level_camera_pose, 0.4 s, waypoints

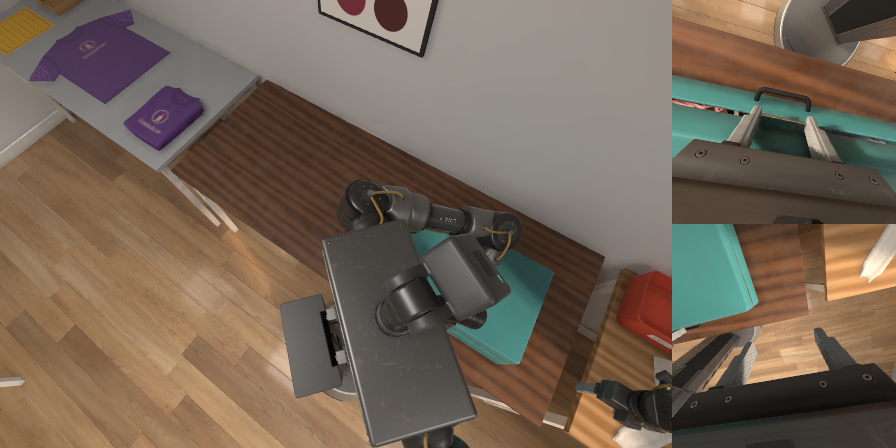R 637 898 -102, 1 100 0, 82 -1 -57, 81. L 298 1144 129, 1 100 3, -83 -1 56, 60. Base. Camera 1261, -3 92 40, 100 3 0
R659725225501600500582499443081 L575786282501600503417499556060 B500500500

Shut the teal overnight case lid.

R659725225501600500582499443082 L575789282502600503417500556050
